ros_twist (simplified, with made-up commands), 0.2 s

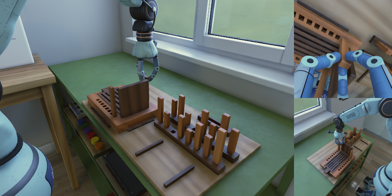R 481 77 170, -1 -1 -100, -1 -100 1, 12, tips 0 -13 146, 13 7 146, -13 7 146. Base. Camera 72 -510 466, 51 72 -47, 81 -58 -2

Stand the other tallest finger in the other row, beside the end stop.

twist: {linear: {x: 0.002, y: 0.003, z: 0.004}, angular: {x: 0.00, y: 0.00, z: 0.00}}
gripper: {position: 0.013}
thumb: {thumb_x: 0.000, thumb_y: -0.010, thumb_z: 0.000}
index: {index_x: 0.029, index_y: 0.010, index_z: 0.009}
middle: {middle_x: -0.030, middle_y: 0.010, middle_z: 0.010}
cmd_vel: {linear: {x: 0.000, y: 0.000}, angular: {z: 0.00}}
